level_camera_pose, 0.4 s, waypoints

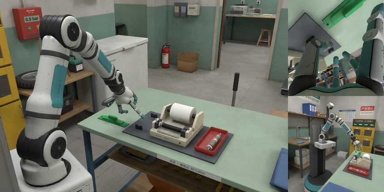R -91 594 1248, 23 83 51, 45 -56 70, 39, tips 0 -28 147, 109 -36 132, 17 22 146, -16 22 147, -113 -37 129. Camera 711, -1 39 92, 100 2 0
R477648562523583551545444570039t500500500i500500500m500500500r500500500l500500500

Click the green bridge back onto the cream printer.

R453656574507596526554474580039t500501500i503499497r501499500l500500501
